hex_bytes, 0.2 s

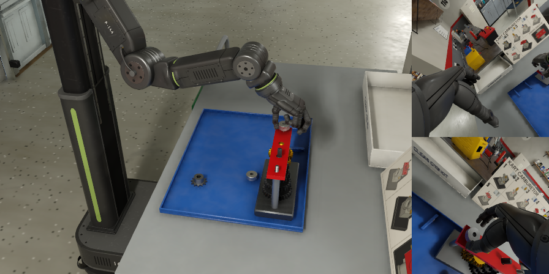R 179 645 941, 0 100 1, 97 0 -26, 43, tips 16 9 105, 20 65 105, 5 64 105, -8 34 55, -18 33 50. L 121 310 1204, 0 100 0, -98 0 22, 81, tips 13 10 103, 18 -89 104, 3 -90 105, -11 -90 102, -24 -88 86. Base. Camera 797, -2 58 82, 100 4 0

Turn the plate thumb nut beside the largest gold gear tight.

8177FB7FE800800800A667F58117F68008008008008008008008008008008008008087FE802800800800000800800800800800800800800800800800800800800800800800800
